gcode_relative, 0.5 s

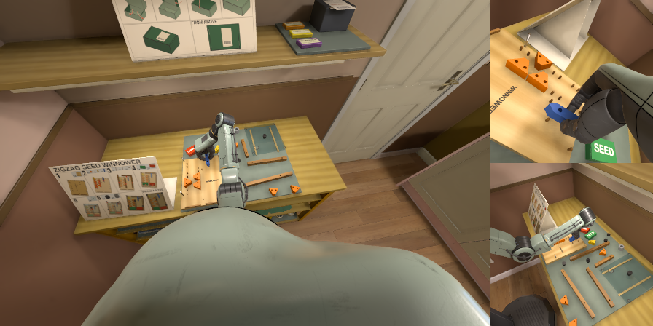R 658 -6 88, 0 1 -100, 17 99 1, 3, tips 20 42 149, 21 74 150, 9 54 76, -13 52 68. Base. Head -20 57. Camera 96 -24 830, 52 -19 -84, -34 -94 0

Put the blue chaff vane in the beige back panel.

G91 G1 X-0.1 Y-1.9 Z-9.5 A-0.3 B0.5 C-2.4 S0.0
